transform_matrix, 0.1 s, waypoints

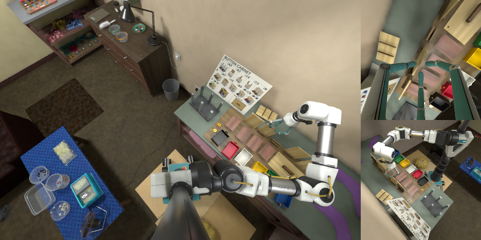R 287 -677 183, 3 -3 -100, -64 77 -4, 29, tips 0 -21 199, 18 11 199, -18 10 199. Base. Camera 70 -29 1054, 36 -2 -93, -9 -100 -1
matrix: -0.772 -0.635 0.025 0.287 -0.636 0.771 -0.034 -0.677 0.002 -0.043 -0.999 0.183; gripper: 0.029; thumb: 0.000 -0.021 0.199; index: 0.018 0.011 0.199; middle: -0.018 0.010 0.199
base: 0.000 0.000 0.000

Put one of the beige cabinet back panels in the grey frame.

matrix: -0.768 -0.640 0.025 0.290 -0.640 0.767 -0.032 -0.678 0.002 -0.041 -0.999 0.165; gripper: 0.021; thumb: 0.000 -0.017 0.199; index: 0.015 0.009 0.199; middle: -0.014 0.007 0.199
base: 0.000 -0.001 0.000
